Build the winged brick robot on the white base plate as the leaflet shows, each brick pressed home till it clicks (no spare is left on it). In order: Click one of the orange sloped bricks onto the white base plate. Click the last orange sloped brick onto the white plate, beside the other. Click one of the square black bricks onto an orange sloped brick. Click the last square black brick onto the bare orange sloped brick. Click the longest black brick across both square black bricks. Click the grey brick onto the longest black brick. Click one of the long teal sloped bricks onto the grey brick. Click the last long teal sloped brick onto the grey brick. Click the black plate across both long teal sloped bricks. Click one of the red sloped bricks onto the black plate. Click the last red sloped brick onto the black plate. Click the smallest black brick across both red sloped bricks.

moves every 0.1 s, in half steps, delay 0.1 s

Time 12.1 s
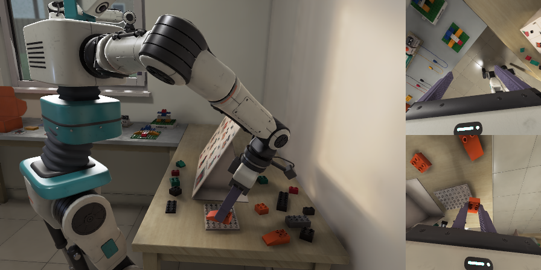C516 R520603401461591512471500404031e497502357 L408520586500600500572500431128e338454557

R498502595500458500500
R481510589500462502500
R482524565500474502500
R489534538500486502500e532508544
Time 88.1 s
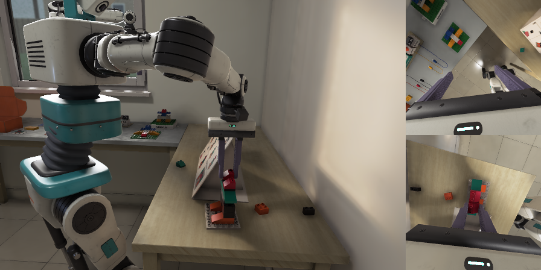C516 R522586422500600500400500496031e494499355 L408520586500600500572500431128e338454558

hold
hold
R500502498500502500500
R499508496
R501512496
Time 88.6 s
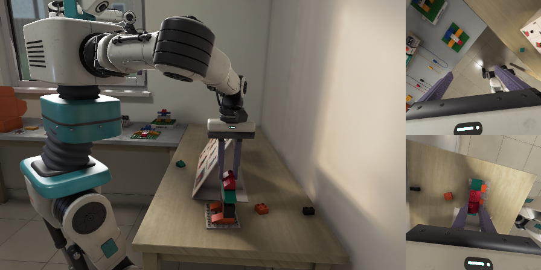C516 R522587422500600500400500497031e494499355 L408520586500600500572500431128e338454558

R502516498
R500522500
R500530500
R500528500
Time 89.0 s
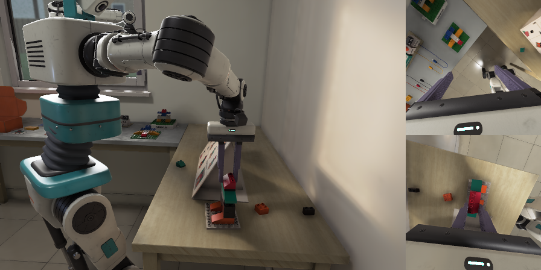C516 R522588421500600500400500497031e495499355 L407520586500600500572500431128e338454558

hold
hold
hold
R500514500
R500504500500500502510
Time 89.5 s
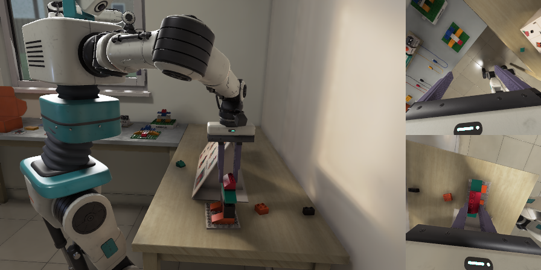C516 R522589422500600500400500497031e495499355 L407520586500600500572500431128e338454558

R500502500500500502509
hold
hold
R498496500
